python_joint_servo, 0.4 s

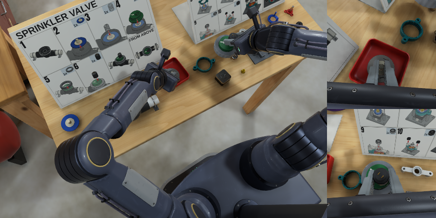R joints 83 25 88 124 -80 34 -135, 470 -280 97, 64 6 -76, 10 -100 0, 27. L joints 4 45 31 103 -28 20 151, 500 -52 28, 24 -58 -77, -92 -38 0, 10. Torso joints 458. Base. Camera 135 213 936, 28 -18 -94, -54 -84 0
right.servo_j([1.451, 0.438, 1.539, 2.168, -1.392, 0.588, -2.355])
right.gripper.move(0.027)
left.servo_j([0.062, 0.779, 0.538, 1.793, -0.489, 0.346, 2.633])
left.gripper.move(0.010)
torso.move(0.458)
base.move(0.000, 0.000, 0.000)

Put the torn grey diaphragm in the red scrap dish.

right.servo_j([1.453, 0.438, 1.541, 2.168, -1.391, 0.587, -2.356])
right.gripper.move(0.000)
left.servo_j([0.061, 0.780, 0.537, 1.793, -0.490, 0.345, 2.633])
left.gripper.move(0.037)
